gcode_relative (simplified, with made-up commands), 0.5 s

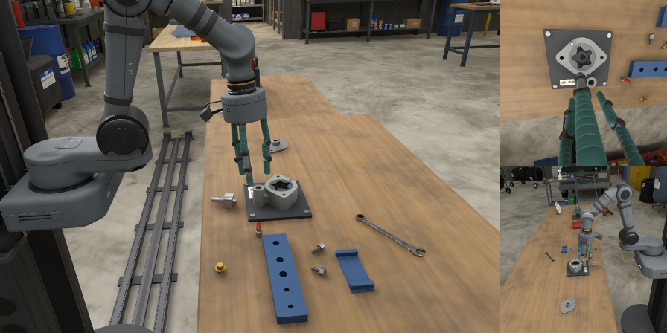R 501 7 88, 9 -8 -99, 68 -73 12, 58. Base. Camera 438 -808 525, 6 89 -46, 100 -8 -3

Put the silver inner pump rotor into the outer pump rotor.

G91 G1 X-65.6 Y1.0 Z-7.6 A-4.2 B-4.4 C22.6 S57.8
